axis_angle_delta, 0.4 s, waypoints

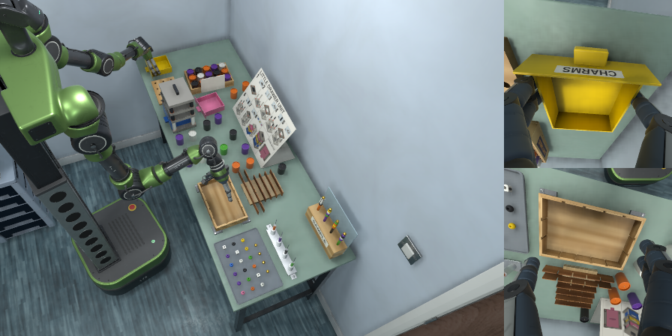R 459 -383 179, 0 0 -100, -9 100 0, 126, tips 0 -75 146, 12 74 147, -12 74 147. L 633 577 33, 25 -5 -97, 20 98 0, 106, tips 0 61 146, 12 -62 147, -12 -62 147. Base. Camera 3 -1083 1669, 36 40 -84, 81 -59 7

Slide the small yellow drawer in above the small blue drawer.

right position: 0.0 0.0 0.0; rotation: 0.97 -0.23 -0.03 0.1; index: 0.0 0.0 0.0; middle: 0.0 0.0 0.0
left position: -0.7 -1.0 8.9; rotation: 0.77 -0.55 -0.33 0.2; gripper: 9.1; thumb: 0.0 -1.9 0.2; index: 0.0 1.7 0.2; middle: 0.0 1.6 0.2
base: 0.0 0.0 0.0
